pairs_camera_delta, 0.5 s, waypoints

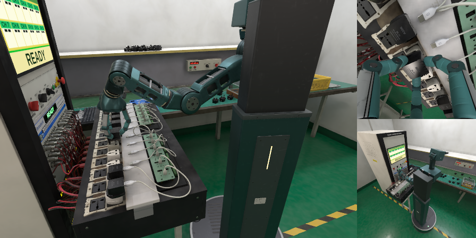R -245 49 727, -5 92 39, 75 30 -59, 35, tips 0 -27 152, 20 12 151, -23 13 152. Base. Camera 540, -2 -91 -41

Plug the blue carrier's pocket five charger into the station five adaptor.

position x=+0 y=+6 z=+5 rotation rx=+0.7 ry=-0.1 rz=+0.1 grip=-15 thumb thumb_x=-1 thumb_y=+30 thumb_z=-16 index index_x=-25 index_y=-14 index_z=-15 middle middle_x=+33 middle_y=-29 middle_z=-27 | base forward=+0 left=+0 turn_left=+0.0
